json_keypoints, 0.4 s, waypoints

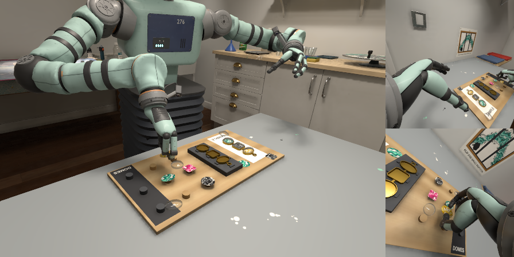R 530 -212 45, -1 0 -100, 99 -12 -1, 9, tips 15 23 91, 16 53 92, 5 36 55. L 480 198 205, 3 -80 -61, -99 5 -13, 81, tips 13 10 103, 18 -89 104, 3 -89 105. Camera 945 -399 316, -78 48 -40, 51 86 4
{"right": {"points": [530.7, -212.1, 164.6, 515.6, -210.8, 44.7, 544.0, -214.1, 44.5], "thumb": [14.7, 23.5, 91.0], "index": [15.9, 52.8, 91.9], "middle": [5.1, 36.4, 54.6]}, "left": {"points": [476.3, 293.9, 277.3, 430.4, 201.2, 198.3, 530.1, 195.7, 210.9], "thumb": [12.7, 10.3, 103.3], "index": [17.8, -89.0, 104.3], "middle": [3.4, -89.5, 105.3]}}

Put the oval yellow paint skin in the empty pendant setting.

{"right": {"points": [558.2, -124.7, 164.6, 548.4, -124.8, 44.6, 568.4, -124.7, 44.6], "thumb": [15.6, 32.5, 86.7], "index": [16.9, 43.5, 87.4], "middle": [5.1, 37.4, 52.9]}, "left": {"points": [475.1, 293.8, 278.2, 429.6, 201.1, 199.0, 529.1, 195.4, 212.3]}}
